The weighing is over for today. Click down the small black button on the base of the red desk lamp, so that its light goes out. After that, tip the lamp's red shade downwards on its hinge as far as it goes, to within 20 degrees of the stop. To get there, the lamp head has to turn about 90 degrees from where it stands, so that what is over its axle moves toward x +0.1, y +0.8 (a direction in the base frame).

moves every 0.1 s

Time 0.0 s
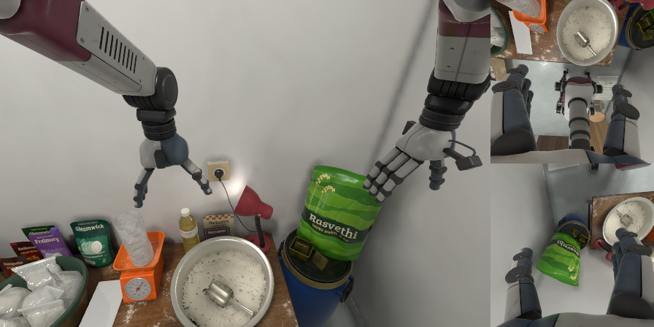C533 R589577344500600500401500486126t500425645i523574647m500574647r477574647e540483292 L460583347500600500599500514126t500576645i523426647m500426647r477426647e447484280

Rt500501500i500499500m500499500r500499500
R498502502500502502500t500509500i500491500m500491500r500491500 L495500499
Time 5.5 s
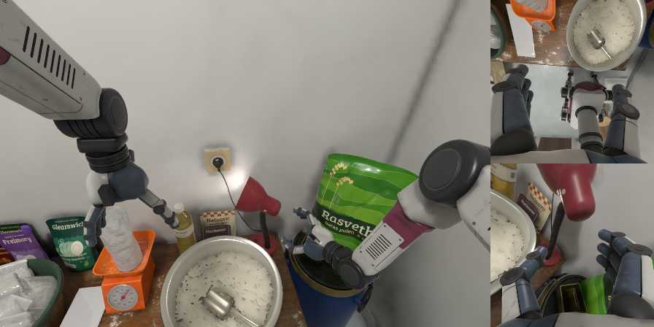C533 R540643372450530581557441557081t500450645i523548647m500548647r477548647e583548312 L445587324501600496599500514126t500576645i523426647m500426647r477426647e448477266

R500521500e506521514 L499548504493500499500e497534530
R500519501e506520514 L500551504492500499500e496537533
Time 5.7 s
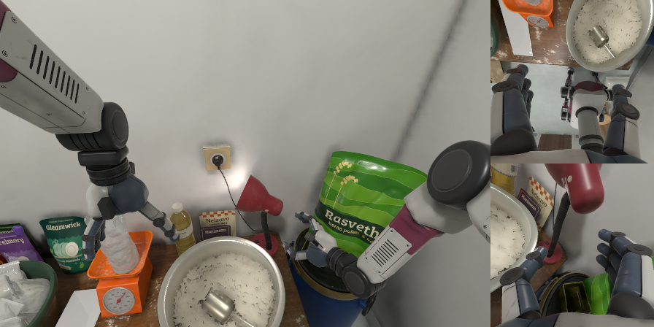C533 R540642367450530581557441557081t500450645i523548647m500548647r477548647e585547310 L446592319501600491599500514126t500576645i523426647m500426647r477426647e448479267

R500516501e505519514 L500549503493500499500e496537532
R500517500501500500500e506520514 L500551501492500499500e495539532
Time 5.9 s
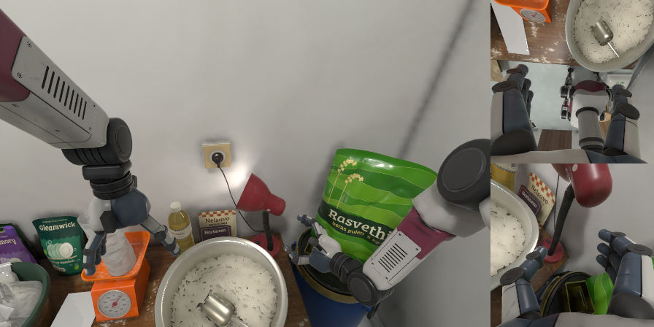C533 R541641363450530581557441557081t500450645i523548647m500548647r477548647e587547310 L446596316502599487599500514126t500576645i523426647m500426647r477426647e448483270

R500516501502500501500e507519514 L500550500492500499500e495538531
R499512502e508516513 L500541500493500499500e496533525
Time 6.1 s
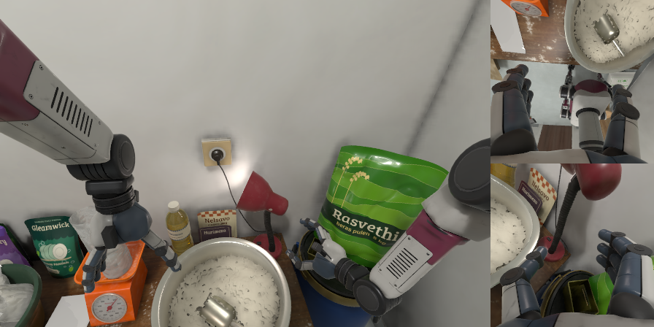C533 R542638357450529581557441556081t500450645i523548647m500548647r477548647e589544306 L447603310503598480599500514126t500576645i523426647m500426647r477426647e448484271

Re507509509 L500526500496500499500e498522515
R500497502502500500500 L500511499e499510507
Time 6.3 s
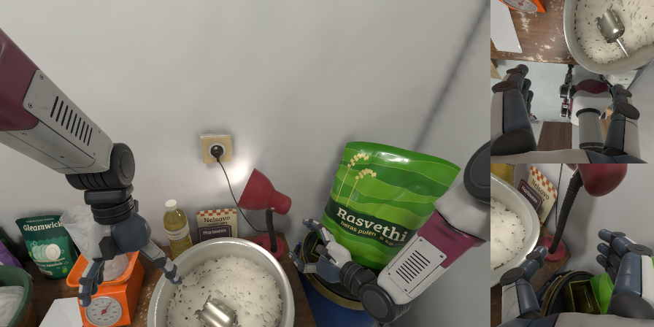C533 R542635353450529582557441556081t500450645i523548647m500548647r477548647e591541304 L448604306503597477599500514126t500576645i523426647m500426647r477426647e448485270

R500496501 Le500501501
hold
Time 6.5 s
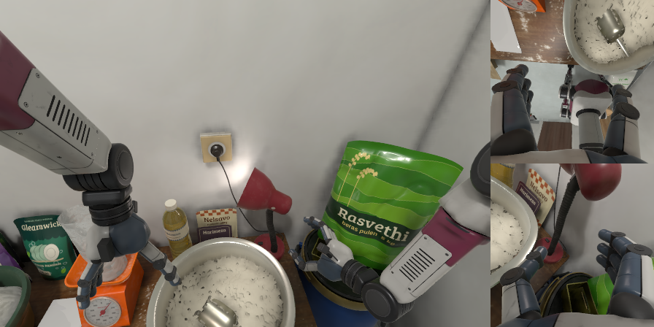C533 R542632353450527582557439555081t500450645i523548647m500548647r477548647e592539303 L448603305504597477599500514126t500576645i523426647m500426647r477426647e448484269

hold
hold
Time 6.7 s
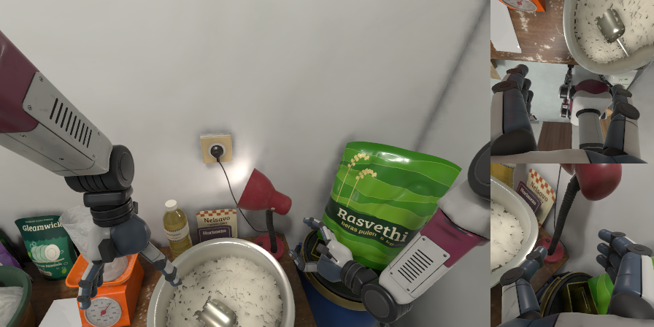C533 R542633353450527582557440555081t500450645i523548647m500548647r477548647e591540304 L448604305504597476599500514126t500576645i523426647m500426647r477426647e448485270

hold
R502508510500499500500
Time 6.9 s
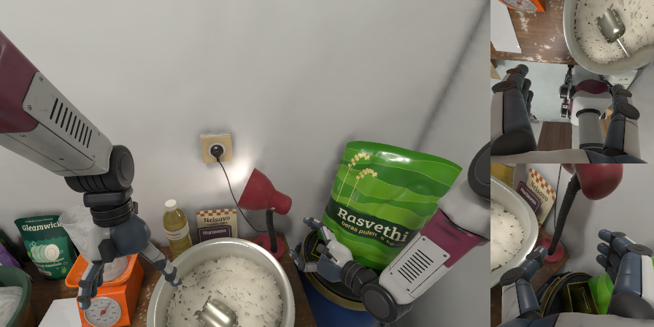C533 R542633353450527582557440555081t500450645i523548647m500548647r477548647e591540304 L448604305504597476599500514126t500576645i523426647m500426647r477426647e448485270

R502518521499498499500
R498528528498497498500
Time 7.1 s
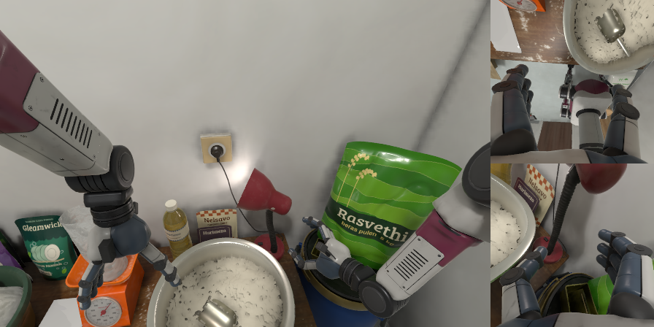C533 R543637358449528581556439556081t500450645i523548647m500548647r477548647e590543304 L448604305504597476599500514126t500576645i523426647m500426647r477426647e448485270

R494532530499497498500
R490533525500498499500
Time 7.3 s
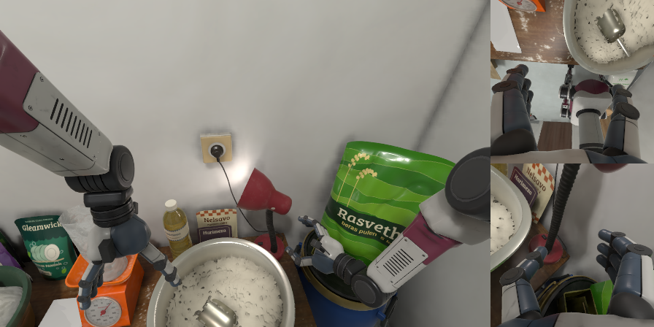C533 R541643364447529580554439558081t500450645i523548647m500548647r477548647e586549305 L448604305504597476599500514126t500576645i523426647m500426647r477426647e448485270

R487533518500499500500
R484529512 L500501500
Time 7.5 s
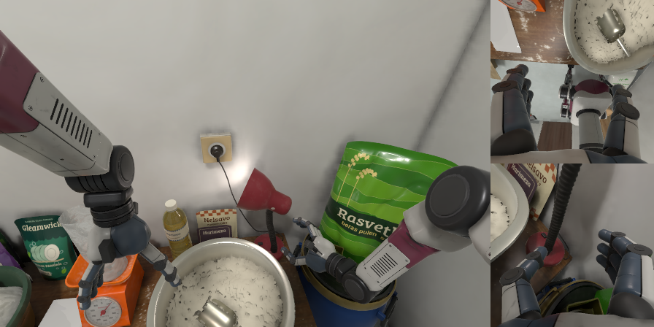C533 R539650368446528579553439559081t500450645i523548647m500548647r477548647e582557305 L448604305504597476599500514126t500576645i523426647m500426647r477426647e448485270

R482525508500500501500
R482519507
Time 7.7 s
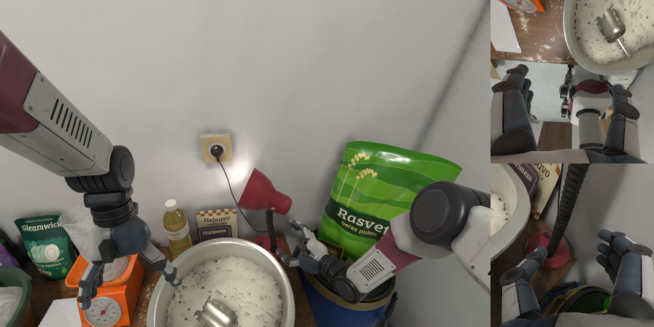C533 R535655370445528579554439559081t500450645i523548647m500548647r477548647e579563305 L448604305504597476599500514126t500576645i523426647m500426647r477426647e448485270

R482515508
R483510511499501501500
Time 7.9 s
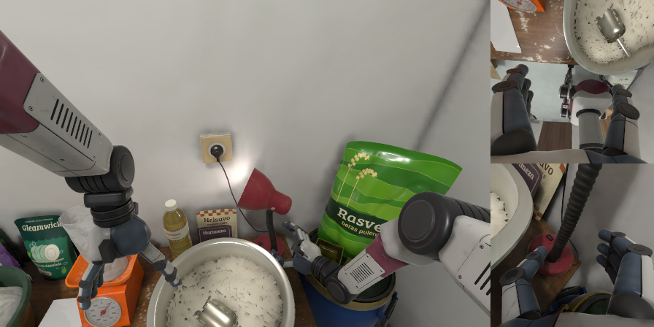C533 R531658372445528579554439559081t500450645i523548647m500548647r477548647e575567304 L448604305504597476599500514126t500576645i523426647m500426647r477426647e448485270

R484506513
R486503515500501501500
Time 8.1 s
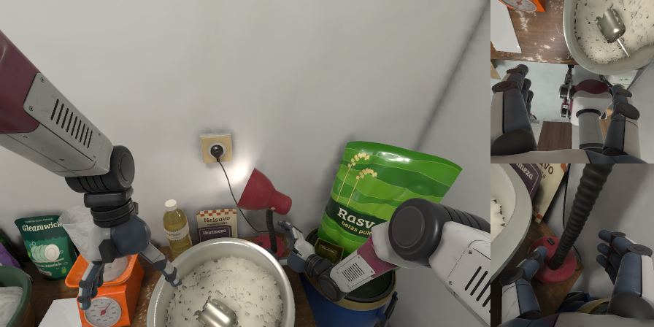C533 R528660374445528579555440559081t500450645i523548647m500548647r477548647e572569304 L448604305504597476599500514126t500576645i523426647m500426647r477426647e448485270

R488502517500502501500
R489501519501502501500
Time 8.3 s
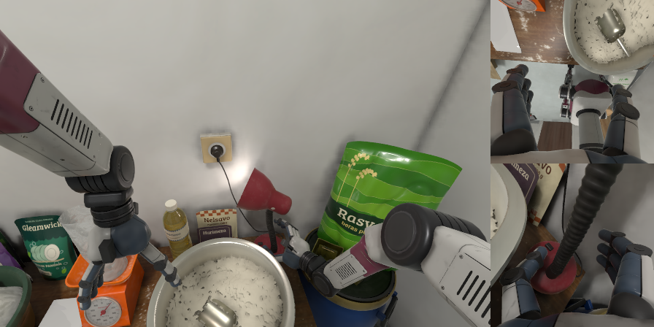C533 R525660379446527580556441558081t500450645i523548647m500548647r477548647e570571304 L448605305504597476599500514126t500576645i523426647m500426647r477426647e448485270

R490501519501502501500
R494501514500502500500
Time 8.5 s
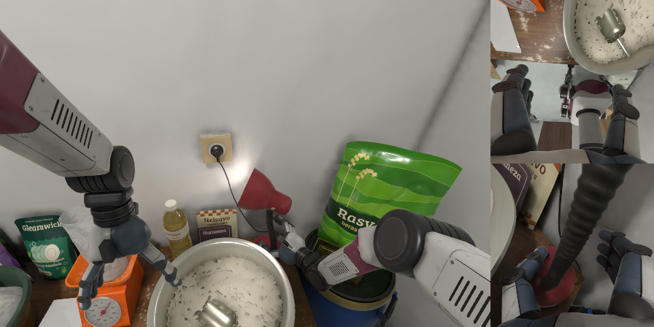C533 R523660383447526581557441557081t500450645i523548647m500548647r477548647e567574303 L448605305504597476599500514126t500576645i523426647m500426647r477426647e448485270

R498502509
R499504504500501500500
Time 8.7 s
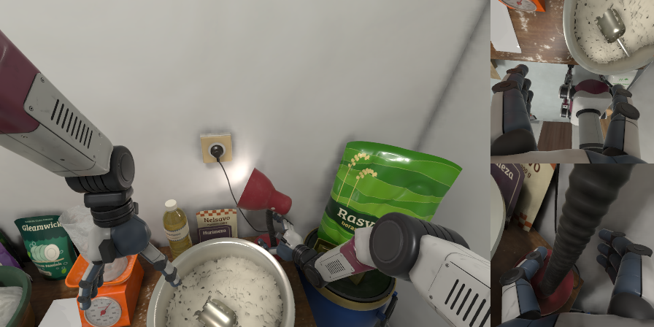C533 R522660385447526581558441557081t500450645i523548647m500548647r477548647e566575302 L448605305504597476599500514126t500576645i523426647m500426647r477426647e448485270

R500508501
R500509500
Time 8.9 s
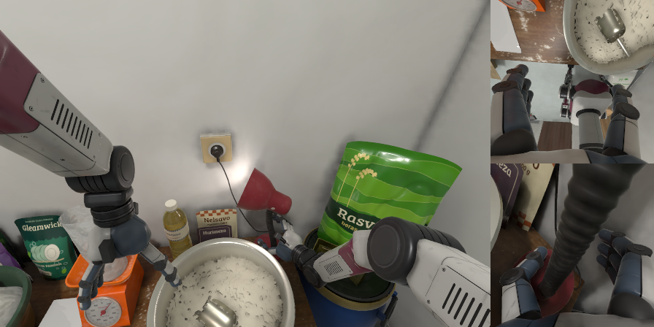C533 R522662385448526581558441556081t500450645i523548647m500548647r477548647e565577302 L448605305504597476599500514126t500576645i523426647m500426647r477426647e448485271

R500508500
hold
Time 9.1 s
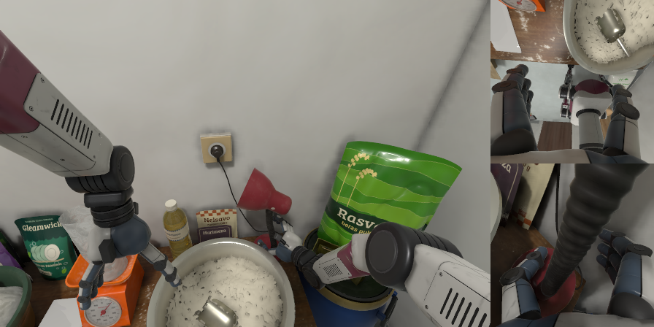C533 R522663385448526581558441556080t500450645i523548647m500548647r477548647e565579301 L448605305504597476599500514126t500576645i523426647m500426647r477426647e448485271

hold
hold
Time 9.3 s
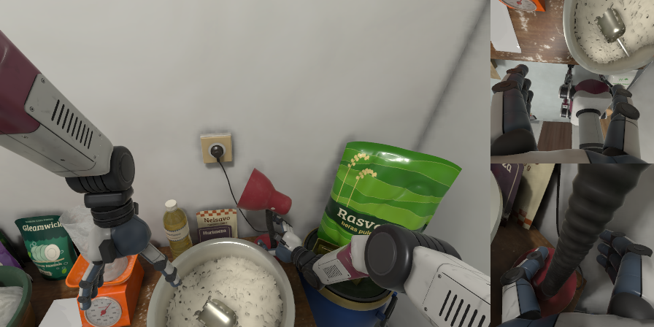C533 R522664385448526581558442556079t500452645i523548647m500548647r477548647e565579301 L448605305504597476599500514126t500576645i523426647m500426647r477426647e448485271

hold
R501496500t500497499
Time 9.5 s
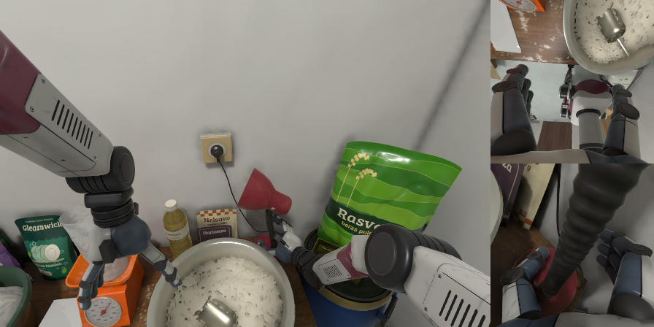C533 R522664385448526581559442556079t500452645i523548647m500548647r477548647e565579301 L448605305504597476599500514126t500576645i523426647m500426647r477426647e448485271

R501490499
R502490496t500496499
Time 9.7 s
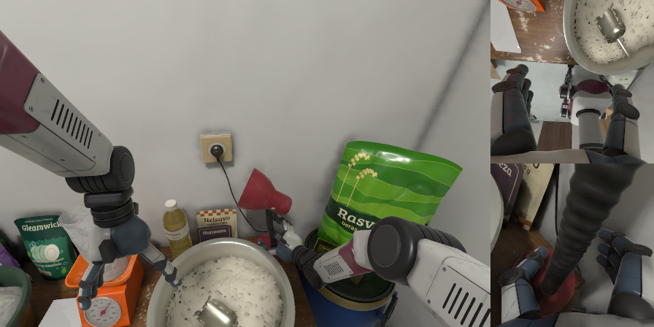C533 R522661385448526581558441556081t500450645i523548647m500548647r477548647e566576302 L448605305504597476599500514126t500576645i523426647m500426647r477426647e448485270

R503495492500499499500t500499500
R506499486499498499500
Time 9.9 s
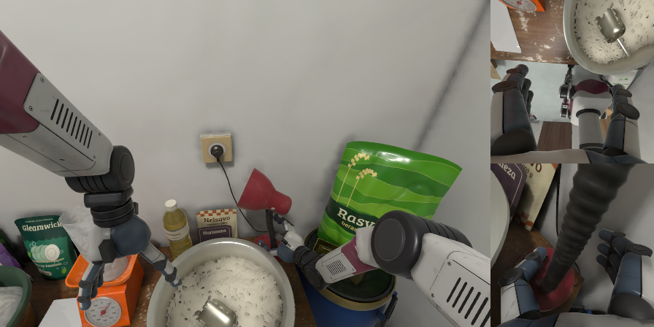C533 R523660383448527581557441557082t500449644i523548647m500548647r477548647e567574303 L448604305504597476599500514126t500576645i523426647m500426647r477426647e448485270

R509500481499497498500
R512499480499497498500t500501500
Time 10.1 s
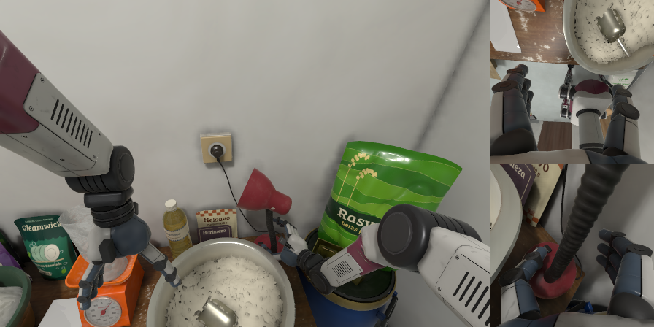C533 R525660378446528580555441558081t500449645i523548647m500548647r477548647e569571304 L448605305504597476599500514126t500576645i523426647m500426647r477426647e448485270

R513498482499497498500
R514497484498498498500
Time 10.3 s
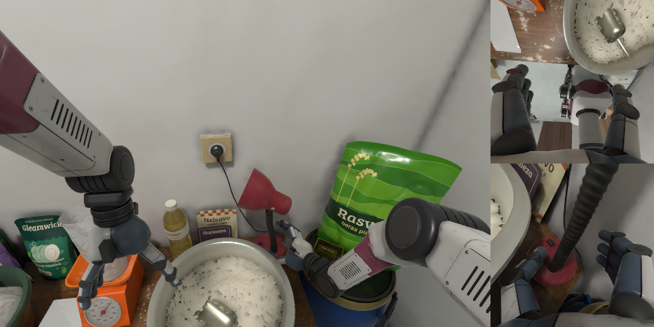C533 R527660375446529579554440560081t500449645i523548647m500548647r477548647e572569304 L448604305504597476599500514126t500576645i523426647m500426647r477426647e448485271

R516494486498498498500
R518490488498499498500
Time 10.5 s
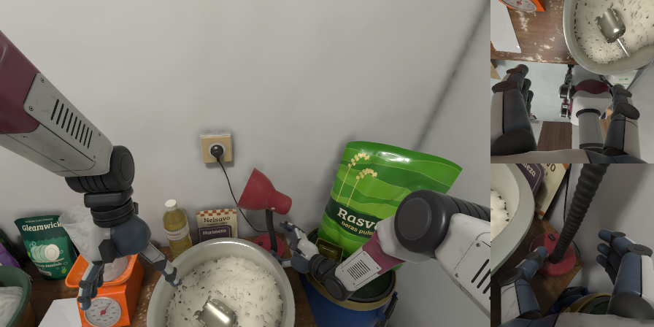C533 R532658372445532577552440561081t500450645i523548647m500548647r477548647e575565305 L448605305504597476599500514126t500576645i523426647m500426647r477426647e448485270

R520487489498499498500
R520481490497499497500
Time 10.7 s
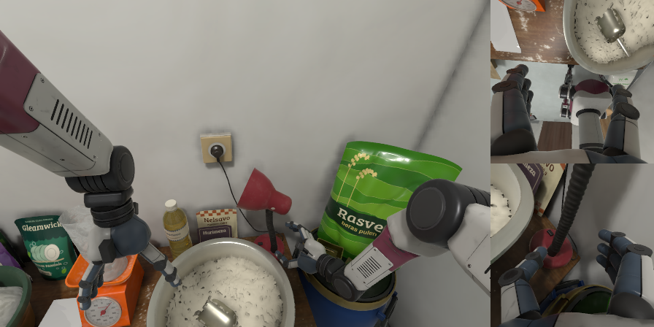C533 R536655369445534577551441562081t500450645i523548647m500548647r477548647e578560306 L448605305504597476599500514126t500576645i523426647m500426647r477426647e448485270

R520475489496500496500
R520468486495500495500
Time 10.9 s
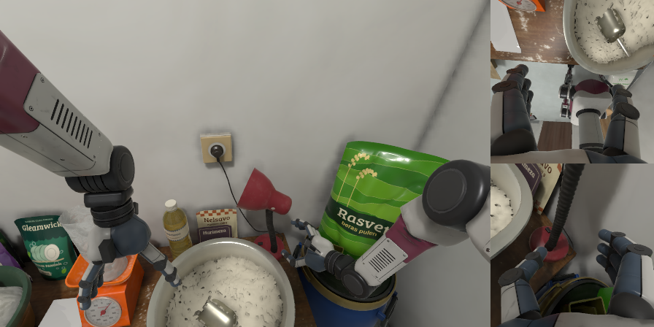C533 R540649367447538576549441564081t500450645i523548647m500548647r477548647e582553306 L448605305504597476599500514126t500576645i523426647m500426647r477426647e448485270

R519463484493499494500
R517460483491494493500
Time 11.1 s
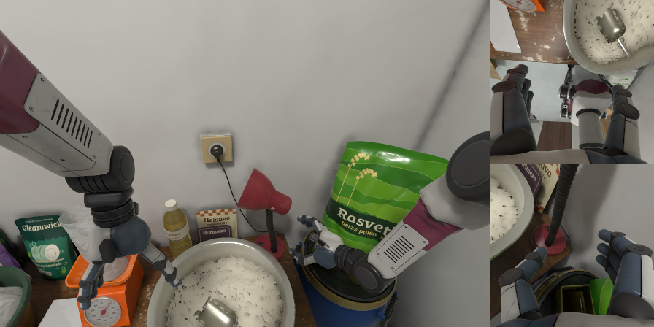C533 R543643364448543574547442566081t500450645i523548647m500548647r477548647e585541306 L448605305504597476599500514126t500576645i523426647m500426647r477426647e448485271

R515460484491489492500
R511462487491486491500
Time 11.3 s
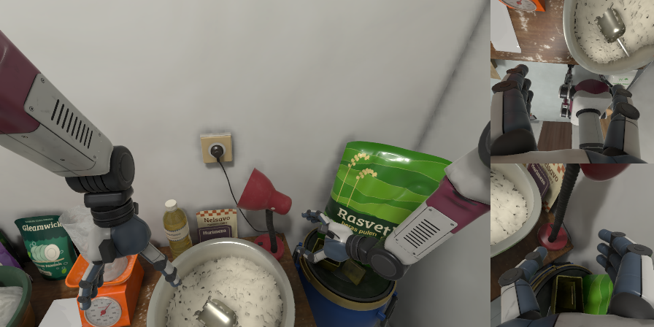C533 R547633359445552565536444575081t500450645i523548647m500548647r477548647e588529304 L448605305504597476599500514126t500576645i523426647m500426647r477426647e448485271

R507465490492485491500
R502462493492487489500
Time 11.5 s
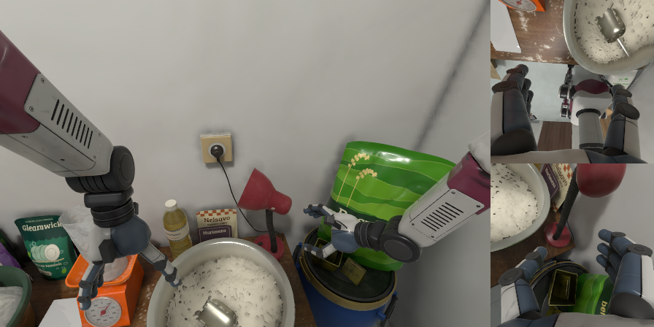C533 R548626357442559556524447581081t500450645i523548647m500548647r477548647e590518301 L448605305504597476599500514126t500576645i523426647m500426647r477426647e448485271

R499459495491492487500
R493460499491501487500
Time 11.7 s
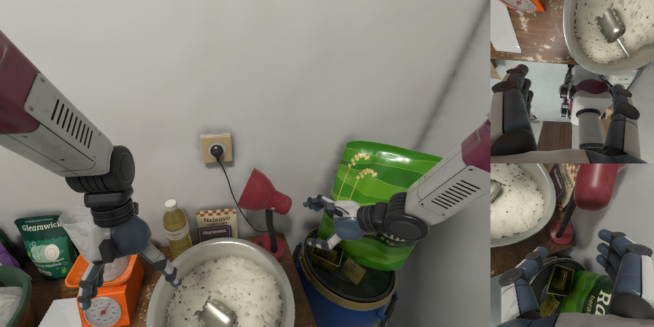C533 R548619356444566551517449584081t500450645i523548647m500548647r477548647e587507297 L448605305504597476599500514126t500576645i523426647m500426647r477426647e448485270

R487466501492509488500
R483473504493513489500
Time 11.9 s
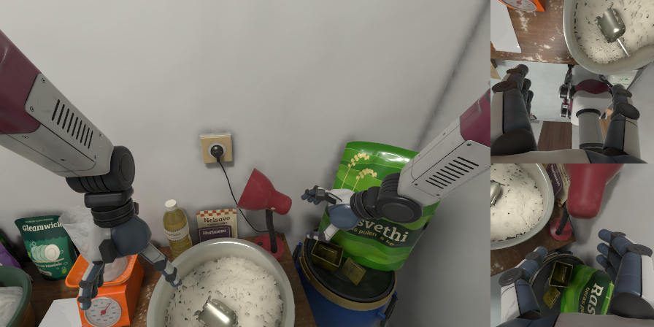C533 R545611356456574550519453586081t500450645i523548647m500548647r477548647e580498294 L448605305504597476599500514126t500576645i523426647m500426647r477426647e448485271

R480479505494516491500
R477486508494517492500
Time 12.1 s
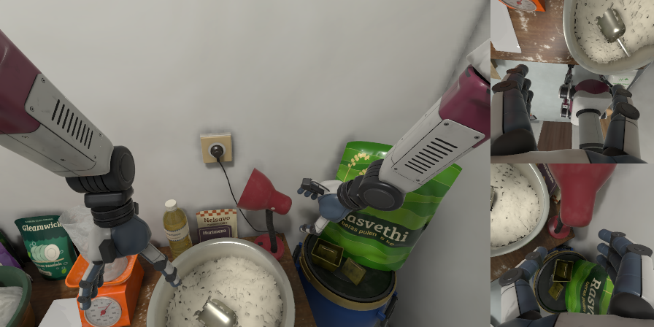C533 R541607358467579551527456586081t500450645i523548647m500548647r477548647e569491292 L448605305504597476599500514126t500576645i523426647m500426647r477426647e448485271

R473492511494516493500
R472498513495513494500
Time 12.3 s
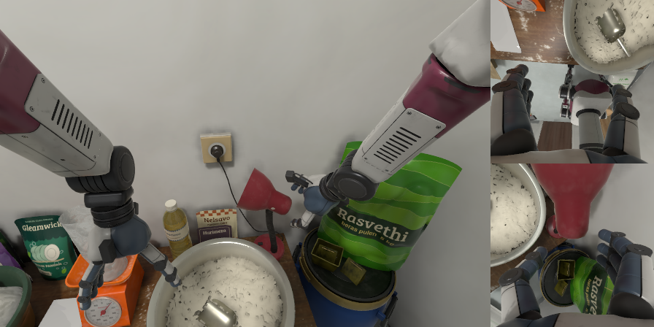C533 R535606360476583551534458584081t500450645i523548647m500548647r477548647e559489291 L448605305504597476599500514126t500576645i523426647m500426647r477426647e448485271

R474504514496510495500
R478508514497507497500
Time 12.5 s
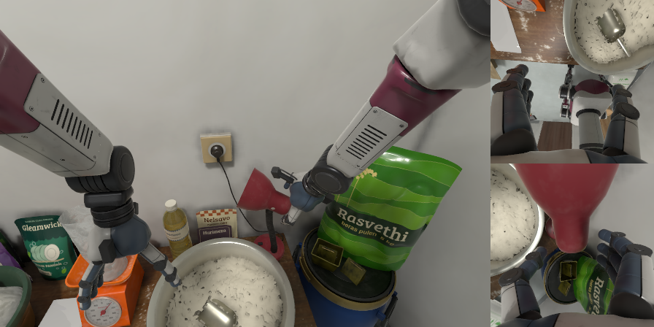C533 R530607363483585550538459583081t500450645i523548647m500548647r477548647e551490291 L448605305504597476599500514126t500576645i523426647m500426647r477426647e448485271

R482510513498504498500t500505500i500496500m500496500r500496500
R488509509i500495500m500495500r500495500
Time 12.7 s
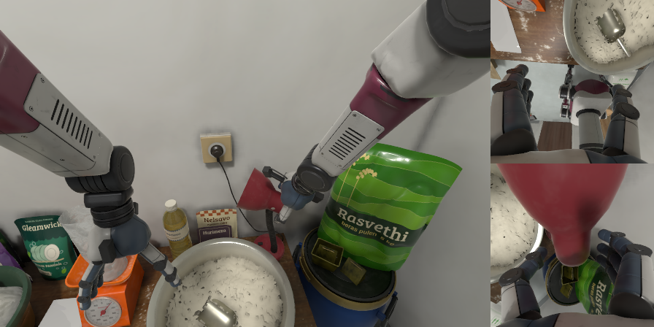C533 R527609366485586549540460583078t500451645i523547647m500547647r477547647e548493293 L448605305504597476599500514126t500576645i523426647m500426647r477426647e448485270

R492506506500500499500i500495500m500495500r500495500
R496503503t500503500i500495500m500495500r500495500
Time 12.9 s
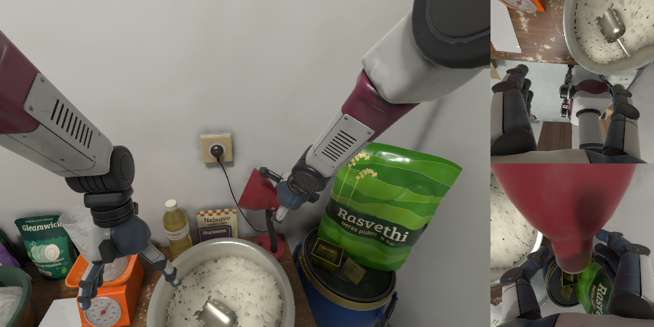C533 R525610367485586549540460583072t500454645i523544647m500544647r477544647e546495293 L448604305504597476599500514126t500576645i523426647m500426647r477426647e448485270

Rt500503500i500497500m500497500r500497500
hold
Ri500499500m500499500r500499500
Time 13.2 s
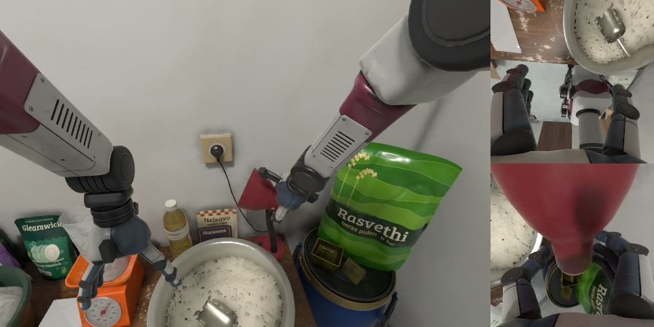C533 R525611367485586549539460583069t500455645i523542647m500542647r477542647e546496294 L448605305504597476599500514126t500576645i523426647m500426647r477426647e448485270

Rt500507500i500496500m500496500r500496500
Rt500508500i500492500m500492500r500492500
